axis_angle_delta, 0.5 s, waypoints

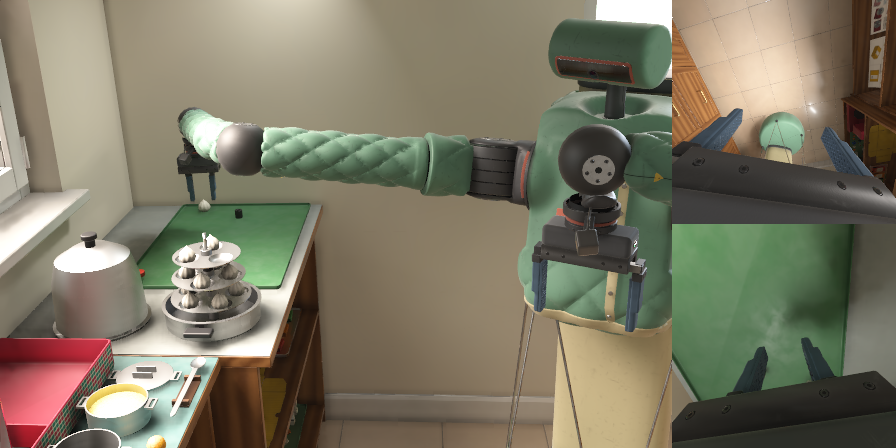R 88 -1101 109, 0 1 -100, 54 -84 -1, 48. L 685 132 323, 0 0 -100, 0 -100 0, 110. Base. Camera 1647 388 830, -77 -52 -36, -54 84 -5

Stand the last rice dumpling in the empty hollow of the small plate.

right position: -12.1 -11.7 -5.2; rotation: -0.08 -0.04 1.00 7.2
left position: 0.1 0.1 0.0
base: 0.0 0.0 0.0
